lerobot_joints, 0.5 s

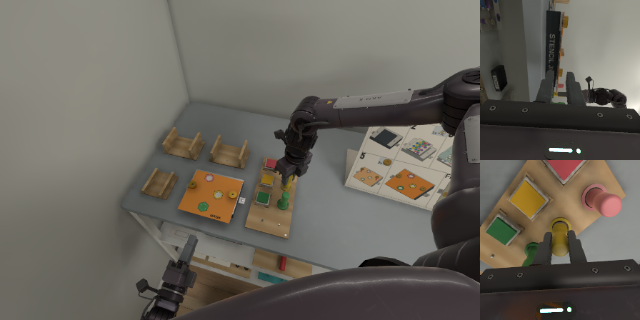R joints 93 53 -123 94 -59 -1 -66, 465 -309 918, 0 0 -100, 29 -96 0, 23. L joints -23 29 -44 94 20 31 104, 367 44 893, 83 -56 1, -1 0 100, 18. Torso joints 851. Base. Head -18 52. Camera 125 -24 1555, 58 -19 -79, -31 -95 0
{"right_j1.pos": 92.5, "right_j2.pos": 53.0, "right_j3.pos": -122.8, "right_j4.pos": 94.3, "right_j5.pos": -59.0, "right_j6.pos": -0.9, "right_j7.pos": -66.4, "right_grip.pos": 20, "left_j1.pos": -22.8, "left_j2.pos": 29.3, "left_j3.pos": -43.5, "left_j4.pos": 93.7, "left_j5.pos": 19.8, "left_j6.pos": 30.9, "left_j7.pos": 103.7, "left_grip.pos": 17, "t1.pos": 851.0, "forward.pos": 0.0, "left.pos": 0.0, "turn_left.pos": 0.0, "pan.pos": -18.0, "tilt.pos": 52.1}

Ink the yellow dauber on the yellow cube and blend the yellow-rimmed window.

{"right_j1.pos": 94.5, "right_j2.pos": 46.0, "right_j3.pos": -120.1, "right_j4.pos": 91.9, "right_j5.pos": -62.7, "right_j6.pos": 2.1, "right_j7.pos": -68.8, "right_grip.pos": 14, "left_j1.pos": -22.8, "left_j2.pos": 29.3, "left_j3.pos": -43.5, "left_j4.pos": 93.7, "left_j5.pos": 19.7, "left_j6.pos": 30.8, "left_j7.pos": 103.7, "left_grip.pos": 17, "t1.pos": 851.1, "forward.pos": 0.0, "left.pos": 0.0, "turn_left.pos": 0.0, "pan.pos": -18.0, "tilt.pos": 52.1}
